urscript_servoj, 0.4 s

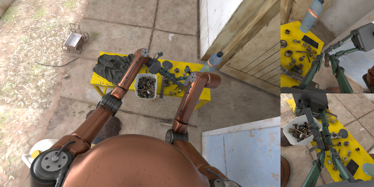R joints 42 -6 16 111 12 -111 113, 687 -186 613, 37 37 -85, 90 -35 24, 20. L joints 63 3 -8 61 75 -88 140, 701 -145 617, -22 -87 -44, -87 -3 50, 31. Torso joints 158. Camera 249 8 1422, 36 5 -93, 15 -99 0
servoj([0.7360, -0.1053, 0.2729, 1.9302, 0.2155, -1.9330, 1.9670]) # right
rq_move(218) # right
servoj([1.0943, 0.0540, -0.1351, 1.0589, 1.3097, -1.5340, 2.4431]) # left
rq_move(197) # left
set_torso([0.158])

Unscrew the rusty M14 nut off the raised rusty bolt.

servoj([0.7359, -0.1055, 0.2738, 1.9313, 0.2166, -1.9335, 1.9669]) # right
rq_move(254) # right
servoj([1.0961, 0.0896, -0.1972, 1.0618, 1.3747, -1.4951, 1.3348]) # left
